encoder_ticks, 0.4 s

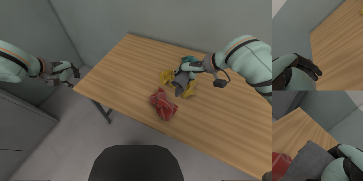R joints 40 64 -15 128 106 -94 36, 427 -195 187, 0 0 -100, 64 77 0, 20, tips 13 23 105, 17 56 106, 4 55 105. L joints -43 122 55 136 88 -59 82, 406 250 212, 0 0 -100, -99 17 0, 34, tips 13 -16 104, 18 -63 105, 3 -62 105. Torso joints 224. Base. Head 0 48. Camera 145 1 535, 55 0 -83, 0 -100 0
2507,2776,1877,3509,3258,978,2462,20,13,23,105,17,56,106,4,55,105,1562,3434,2672,3591,3044,1380,2981,34,13,-16,104,18,-63,105,3,-62,105,224,0,0,2048,2048,2595

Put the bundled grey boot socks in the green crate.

2506,2777,1878,3509,3258,979,2460,19,13,24,105,17,55,105,4,55,105,1562,3436,2672,3591,3044,1380,2982,34,13,-16,104,18,-63,105,3,-63,106,224,-48,-112,2049,2047,2595
